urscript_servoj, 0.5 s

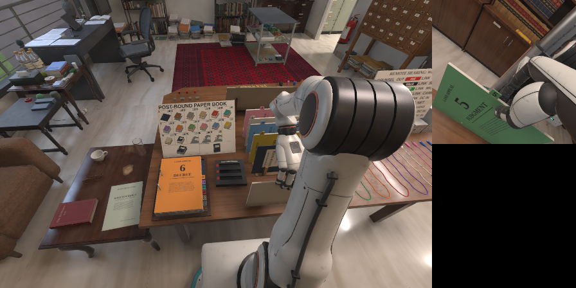R joints 16 16 112 -54 117 124, 362 -169 194, -14 -1 -99, -99 -9 14, 0, tips 21 55 176, 29 76 178, 6 76 177, -18 74 173, -39 74 155. Torso joints 504. Base. Camera 20 150 802, 68 -5 -73, -8 -100 0
servoj([0.2794, 0.2814, 1.9477, -0.9346, 2.0354, 2.1715])
rq_move(255)
set_thumb([0.021, 0.055, 0.176])
set_index([0.029, 0.076, 0.178])
set_middle([0.006, 0.076, 0.177])
set_ring([-0.018, 0.074, 0.173])
set_little([-0.039, 0.074, 0.155])
set_torso([0.504])
set_base([0.000, 0.000, 0.0000])

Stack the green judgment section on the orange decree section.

servoj([0.1832, 0.0649, 2.0629, -0.9025, 2.0332, 2.1583])
set_thumb([0.024, 0.084, 0.164])
set_index([0.029, 0.059, 0.172])
set_middle([0.006, 0.071, 0.175])
set_ring([-0.018, 0.069, 0.171])
set_little([-0.039, 0.075, 0.155])
